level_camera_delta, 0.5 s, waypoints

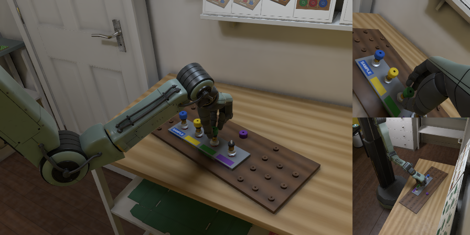R 45 582 765, 1 100 0, 47 0 88, 29, tips 19 32 149, 31 80 150, 8 80 150, -13 48 80. Base. Camera 1473, -7 57 82, 99 12 0

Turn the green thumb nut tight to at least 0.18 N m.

R500500500500408501500t499500500i500500500m500500500r500500499
